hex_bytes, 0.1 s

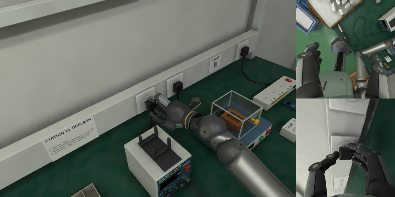R -13 512 601, -67 19 71, 26 97 -1, 36, tips 0 -25 144, 23 15 144, 0 28 147, -23 24 146. L 77 164 -12, 0 100 0, 14 0 99, 126, tips 0 76 145, 23 -74 147, 0 -74 147, -23 -74 147. Camera 626, -4 62 78, 100 7 0

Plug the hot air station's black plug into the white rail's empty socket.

8017FB81A800800800D6A8008008008008008008008008008008008007FD7FB7FF800800800000800800800800800800800800800800800800
